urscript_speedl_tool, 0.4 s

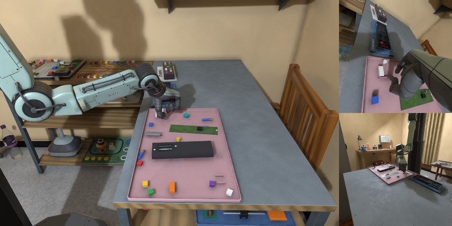R -29 532 851, 1 100 2, 58 -2 81, 6, tips 22 39 129, 24 74 131, 8 53 89, -14 48 80. Camera 1359, -2 52 85, 100 3 0

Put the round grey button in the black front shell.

speedl(in_tool([0.000, 0.002, 0.010, 0.00, 0.00, 0.00]), a=5)
rq_move(243)
set_thumb([0.000, 0.000, 0.000])
set_index([0.000, 0.000, 0.000])
set_middle([0.000, 0.000, 0.000])
set_ring([0.000, 0.000, 0.000])
